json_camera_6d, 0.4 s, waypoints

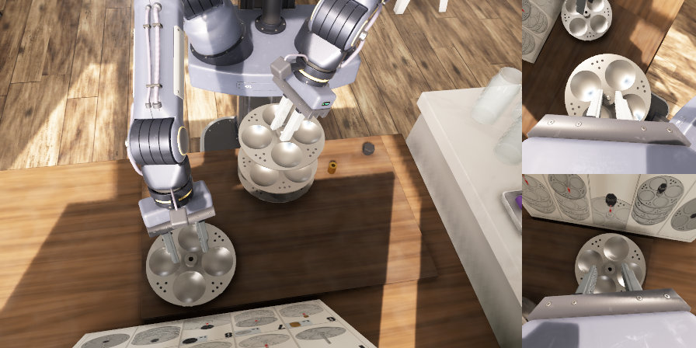R -128 134 716, 10 81 57, -91 30 -27, 44. L 40 -85 765, -36 68 64, -53 -72 45, 22. Base. Camera 754, 6 -56 -82
{"right": {"position": [-0.128, 0.134, 0.716], "rotation": [0.394, 0.498, -0.772, -0.914, 0.302, -0.272], "gripper": 0.044}, "left": {"position": [0.040, -0.085, 0.765], "rotation": [-0.767, 0.178, -0.616, -0.531, -0.715, 0.454], "gripper": 0.022}, "base": [0.000, 0.000, 0.000]}

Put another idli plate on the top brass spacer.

{"right": {"position": [-0.128, 0.134, 0.716], "rotation": [0.394, 0.498, -0.772, -0.914, 0.302, -0.272], "gripper": 0.044}, "left": {"position": [0.038, -0.069, 0.789], "rotation": [-0.766, 0.179, -0.618, -0.533, -0.715, 0.453], "gripper": 0.014}, "base": [0.000, 0.000, 0.000]}
